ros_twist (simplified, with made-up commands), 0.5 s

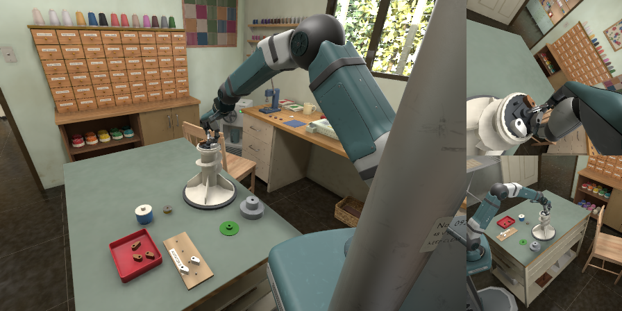R 697 255 261, 15 -13 -98, 82 57 5, 15, tips 16 26 124, 15 67 126, 7 43 71. Base. Camera -176 328 635, 87 -16 -46, -17 -99 2

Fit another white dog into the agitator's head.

twist: {linear: {x: 0.000, y: -0.001, z: -0.019}, angular: {x: 0.00, y: 0.00, z: 0.00}}
gripper: {position: 0.000}
thumb: {thumb_x: 0.000, thumb_y: 0.000, thumb_z: 0.000}
index: {index_x: 0.000, index_y: 0.000, index_z: 0.000}
middle: {middle_x: 0.000, middle_y: 0.000, middle_z: 0.000}
cmd_vel: {linear: {x: 0.000, y: 0.000}, angular: {z: 0.000}}
